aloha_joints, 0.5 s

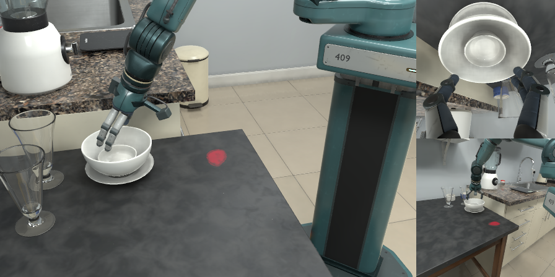R joints 57 -26 58 87 -48 23 -5, 485 -408 104, 12 -41 -90, 96 28 0, 86, tips 0 -51 122, 10 50 123, -10 49 123. Torso joints 761. Camera 1064 180 565, -73 -45 -51, -53 85 0
[1.001, -0.454, 1.008, 1.518, -0.838, 0.400, -0.084, 0.81, 0.000, -0.051, 0.122, 0.010, 0.050, 0.123, -0.010, 0.049, 0.123, 0.761]

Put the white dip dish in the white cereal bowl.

[1.009, -0.525, 0.678, 1.699, -0.646, 0.540, -0.245, 0.81, 0.000, -0.051, 0.122, 0.010, 0.049, 0.123, -0.010, 0.050, 0.123, 0.759]
